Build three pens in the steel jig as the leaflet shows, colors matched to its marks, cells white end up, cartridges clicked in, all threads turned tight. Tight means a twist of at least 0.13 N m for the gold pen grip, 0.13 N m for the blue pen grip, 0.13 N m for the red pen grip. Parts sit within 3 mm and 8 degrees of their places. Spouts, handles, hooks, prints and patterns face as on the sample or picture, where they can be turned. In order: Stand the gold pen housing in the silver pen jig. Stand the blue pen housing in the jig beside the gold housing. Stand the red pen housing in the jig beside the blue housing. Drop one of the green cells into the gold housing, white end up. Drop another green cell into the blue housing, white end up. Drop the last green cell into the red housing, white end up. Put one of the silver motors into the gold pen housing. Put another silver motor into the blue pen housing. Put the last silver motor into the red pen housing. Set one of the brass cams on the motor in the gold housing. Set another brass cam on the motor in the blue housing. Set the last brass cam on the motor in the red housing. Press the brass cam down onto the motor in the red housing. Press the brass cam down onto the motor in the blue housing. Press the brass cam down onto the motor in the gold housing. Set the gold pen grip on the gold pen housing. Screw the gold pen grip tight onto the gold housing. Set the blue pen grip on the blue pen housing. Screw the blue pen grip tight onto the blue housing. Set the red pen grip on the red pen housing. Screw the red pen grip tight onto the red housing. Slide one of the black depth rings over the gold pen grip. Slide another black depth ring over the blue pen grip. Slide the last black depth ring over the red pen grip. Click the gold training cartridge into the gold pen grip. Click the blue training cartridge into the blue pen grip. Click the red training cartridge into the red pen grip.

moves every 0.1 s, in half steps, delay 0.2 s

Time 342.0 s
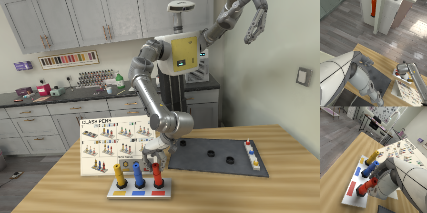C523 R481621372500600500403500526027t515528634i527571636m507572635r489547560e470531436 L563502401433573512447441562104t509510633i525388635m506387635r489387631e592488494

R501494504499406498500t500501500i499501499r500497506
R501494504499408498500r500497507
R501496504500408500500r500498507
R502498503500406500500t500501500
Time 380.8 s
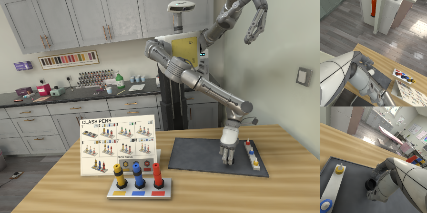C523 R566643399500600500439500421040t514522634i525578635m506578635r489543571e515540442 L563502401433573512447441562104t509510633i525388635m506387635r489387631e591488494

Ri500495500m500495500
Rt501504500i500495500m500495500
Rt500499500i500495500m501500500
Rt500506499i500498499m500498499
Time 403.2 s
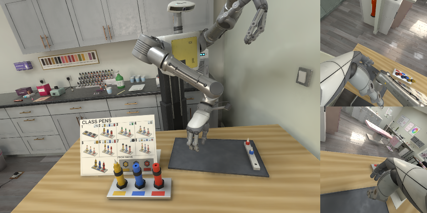C523 R538615394500600500427500432037t514524634i526577635m507577635r489543572e488512434 L563502401433573512447441562104t509510633i525388635m506387635r489387631e592488494

R609514525500490500500
R609514525499490498500
R609514525499490498500
R607514525499490498500
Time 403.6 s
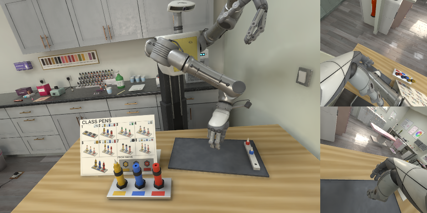C523 R558618398500600500431500428037t514524634i526577635m507577635r489543572e506519437 L563502401433573512447441562104t509510633i525388635m506387635r489387631e592488494

R609514525499490498500
R607516525497490500500
R598520523497492500500
R586524520499494498500
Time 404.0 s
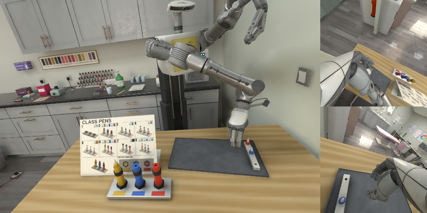C523 R583622403500600500437500423037t514524634i526577635m507577635r489543572e526526444 L563502401433573512447441562104t509510633i525388635m506387635r489387631e591488494

R556528515499496498500
R526526508
R507514502499498498500
hold
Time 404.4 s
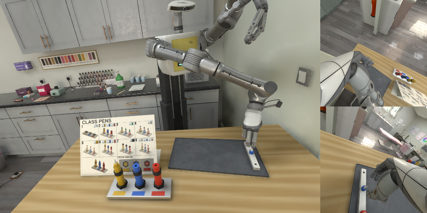C523 R594628406500600500439500421037t514524634i526577635m507577635r489543572e538535452 L563502402433573512447441562104t509510633i525388635m506387635r489387631e591488494

R498498501
hold
hold
R498518504i500499500m500499500
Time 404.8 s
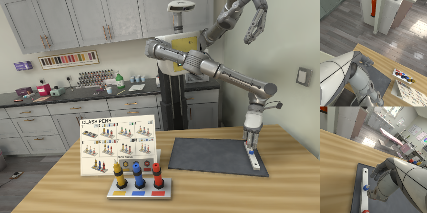C523 R594628405500600500439500421037t514524634i526577635m507577635r489543572e538535452 L563502402433573512447441562104t509510633i525388635m506387635r489387631e591488494

R496538505t501503500i500496500m500495500
R496546505i500496500
R500536503t500503500i500496500m500495500
R498524504t500503500i500496500m500495500
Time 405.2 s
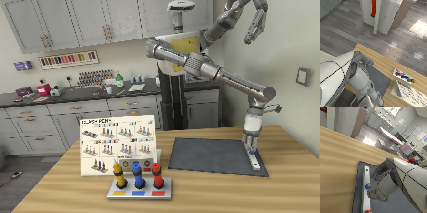C523 R594635406500600500439500421032t515526634i526574635m507573635r489543572e539540454 L563502402433573512447441562104t509510633i525388635m506387635r489387631e591488494

R499512506i500496500m500495500
Rt500503500i500496500m500495500
Rt500503500i500495500m500495500
Rt500503500i500495500m500495500
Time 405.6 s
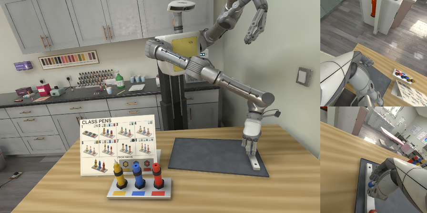C523 R594639406500600500439500421023t515529634i526569635m507567635r489543572e540544456 L563502402433573512447441562104t509510633i525388635m506387635r489387631e591488494

Rt501503500i500495500m500495500
Rt501504500i500495500m499500500
Ri500495500m500501500
Rt501504501i500495500
